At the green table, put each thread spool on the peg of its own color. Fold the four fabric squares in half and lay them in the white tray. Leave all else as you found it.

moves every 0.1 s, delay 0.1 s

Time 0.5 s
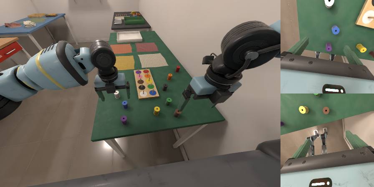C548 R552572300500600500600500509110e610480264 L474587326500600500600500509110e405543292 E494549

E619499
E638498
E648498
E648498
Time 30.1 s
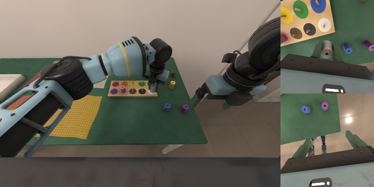C551 R558571295500600499600500500110e613480254 L518596339500600499588500453030e449545305 E500552

L502501522500499500500
L501501517
L501501512501499500500
L501500507
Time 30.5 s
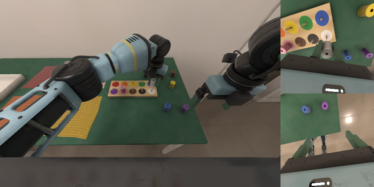C551 R558571295500600500600500500110e612479254 L519597350500600499589499454030e457544303 E500552

hold
hold
hold
L500503500
L500505500
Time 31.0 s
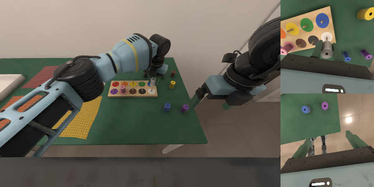C551 R558571295500600500600500500110e613480254 L519597351500600500589500455030e459544303 E500552

L499507500
L499509500
L500509500
L500508500
